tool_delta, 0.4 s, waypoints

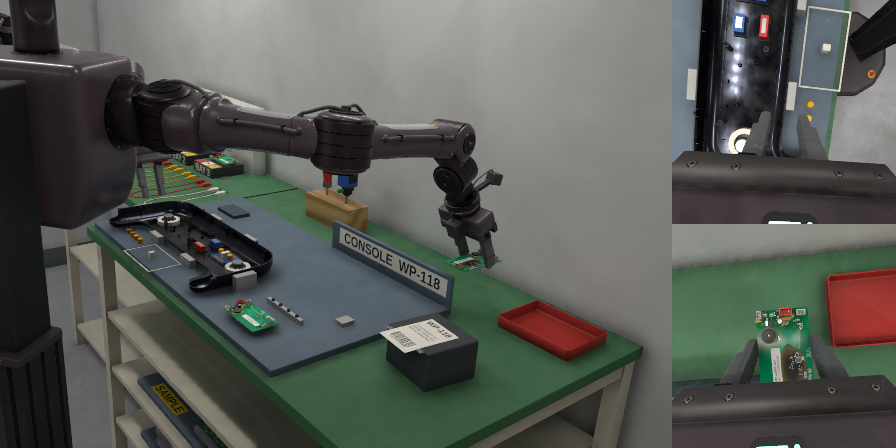R 313 544 1339, 34 91 25, 60 0 -80, 60. L -424 533 1643, 21 94 -27, -78 0 -63, 30. Base. Camera 664, 1 34 94, 100 -4 0

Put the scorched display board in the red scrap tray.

R500499499500500500496 L499500500500500500500 B432411514
